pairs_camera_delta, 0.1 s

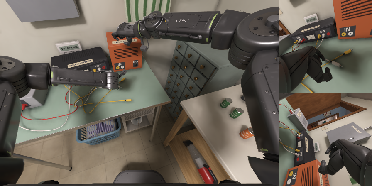R -91 -250 533, -35 10 93, -89 -33 -30, 13, tips 14 21 90, 14 58 91, 5 37 62, -8 34 55, -18 33 50. L -150 -41 658, 24 37 90, 79 46 -40, 13, tips 14 -22 90, 14 -58 92, 6 -36 62, -8 -33 56, -18 -33 50. Base. Head 0 50. Camera 529, 0 -64 -77

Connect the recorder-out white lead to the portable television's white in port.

R: position x=-1 y=-1 z=+2 rotation rx=-0.1 ry=+0.1 rz=-0.1 grip=+1 thumb thumb_x=+0 thumb_y=+0 thumb_z=+0 index index_x=+0 index_y=+0 index_z=+0 middle middle_x=+0 middle_y=+0 middle_z=+0 ring ring_x=+0 ring_y=+0 ring_z=-1 little little_x=+0 little_y=+0 little_z=-1 | L: position x=-1 y=+0 z=+1 rotation rx=-0.1 ry=+0.1 rz=+0.0 grip=+1 thumb thumb_x=+0 thumb_y=+0 thumb_z=+0 index index_x=+0 index_y=-1 index_z=+0 middle middle_x=+0 middle_y=+0 middle_z=-1 ring ring_x=+0 ring_y=+0 ring_z=+0 little little_x=+0 little_y=+0 little_z=-1 | base forward=-7 left=+1 turn_left=-1.1 | head pan=+0.1 tilt=+0.0
